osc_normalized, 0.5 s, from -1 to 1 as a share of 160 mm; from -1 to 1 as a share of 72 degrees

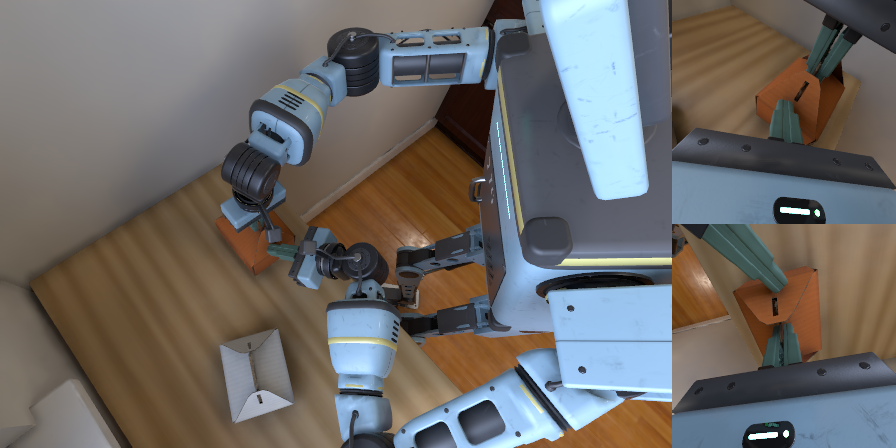R 532 13 107, 5 -2 -100, 69 72 2, 3. L 488 60 89, 84 -23 -49, -27 -96 -1, 0. Base. Camera 419 326 819, -6 -42 -90, -99 -8 11

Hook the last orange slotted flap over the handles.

[0.000, 0.000, 0.000, -0.003, 0.001, 0.004, 1.00, 0.061, -0.045, 0.014, 0.000, 0.000, 0.000, 1.00, 0.000, 0.000, 0.000]
